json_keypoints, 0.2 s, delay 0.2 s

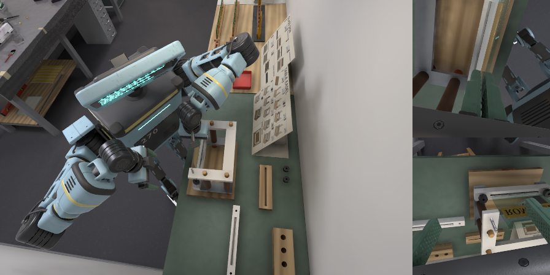R 307 -154 372, 1 26 -97, -76 62 16, 110. L 290 63 266, 0 0 -100, -81 -59 0, 4. Base. Camera 703 -197 1084, -42 32 -85, 72 69 -9
{"right": {"points": [305.4, -185.1, 488.4, 356.3, -194.7, 362.1, 256.9, -113.5, 382.9]}, "left": {"points": [289.6, 63.8, 386.0, 280.3, 56.3, 266.0, 299.5, 70.4, 266.0]}, "base": [0.0, 0.0, 0.000]}

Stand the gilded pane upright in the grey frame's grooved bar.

{"right": {"points": [305.3, -185.2, 488.4, 356.1, -194.8, 362.1, 256.7, -113.6, 382.8]}, "left": {"points": [287.4, 68.0, 383.4, 280.7, 58.7, 263.5, 297.2, 70.9, 263.4]}, "base": [0.0, -0.1, 0.000]}
